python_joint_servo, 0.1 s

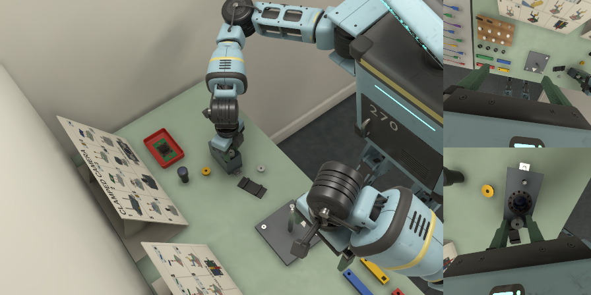R joints 94 67 -97 115 79 -77 -63, 400 -338 93, 0 0 -100, -93 -38 0, 36. L joints 115 22 -70 84 98 -115 65, 486 116 405, 0 0 -100, 0 -100 0, 110. Torso joints 488. Base. Camera 761 294 1208, -26 -50 -83, -81 58 -9
right.servo_j([1.639, 1.165, -1.689, 2.002, 1.383, -1.338, -1.095])
right.gripper.move(0.036)
left.servo_j([2.015, 0.392, -1.222, 1.457, 1.709, -2.005, 1.128])
left.gripper.move(0.110)
torso.move(0.488)
base.move(0.000, 0.000, 0.000)

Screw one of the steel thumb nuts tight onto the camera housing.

right.servo_j([1.638, 1.165, -1.686, 2.005, 1.378, -1.340, -1.561])
left.servo_j([2.016, 0.392, -1.222, 1.458, 1.709, -2.006, 1.128])
